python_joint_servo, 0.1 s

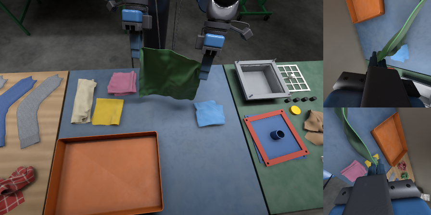R joints -45 -13 138 -26 -98 -40, 381 -54 316, 59 -2 -80, 77 -26 58, 6. L joints -8 -10 136 -1 -92 -99, 455 169 314, 56 -5 -83, -79 27 -55, 6. Torso joints 841. Base. Camera 738 10 704, -39 5 -92, 0 100 6
right.servo_j([-0.780, -0.222, 2.408, -0.452, -1.702, -0.693])
right.gripper.move(0.006)
left.servo_j([-0.139, -0.169, 2.375, -0.024, -1.613, -1.729])
left.gripper.move(0.006)
torso.move(0.841)
base.move(0.000, 0.000, 0.000)

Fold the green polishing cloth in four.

right.servo_j([-0.784, -0.220, 2.406, -0.460, -1.715, -0.693])
left.servo_j([-0.205, -0.172, 2.365, -0.146, -1.599, -1.680])
